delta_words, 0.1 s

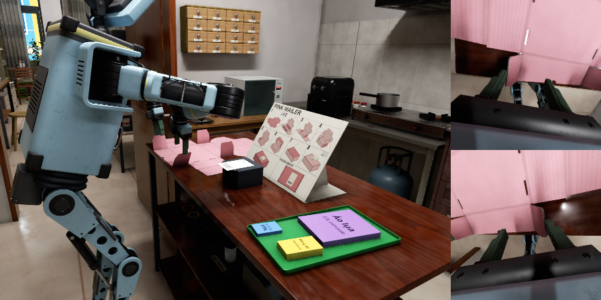R -179 394 1245, -6 96 28, 52 27 -81, 72. L -311 395 1459, 21 97 -15, 48 -23 -84, 70. Base. Camera 481, 1 31 95, 100 -2 0

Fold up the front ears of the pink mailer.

R left 22 down 19 away 36 tipaway 7 ccw 1 tipleft 5 close 22 L right 22 down 21 near 37 tipnear 8 cw 1 tipright 5 close 20 B500500500
